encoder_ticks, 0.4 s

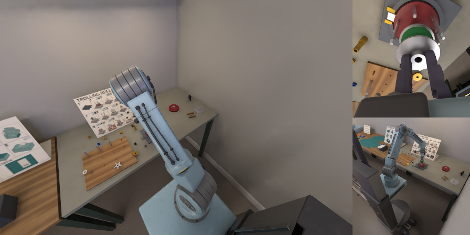R joints -13 38 -29 104 13 51 12, 563 -57 928, 1 1 -100, -82 -58 -1, 19. Torso joints 521. Base. Camera 5 135 1512, 57 -44 -70, -61 -79 0
1895,2485,1722,3233,2192,2630,2185,19,521,0,0,2048

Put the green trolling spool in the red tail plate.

1914,2526,1749,3246,2240,2566,2179,9,521,0,0,2048
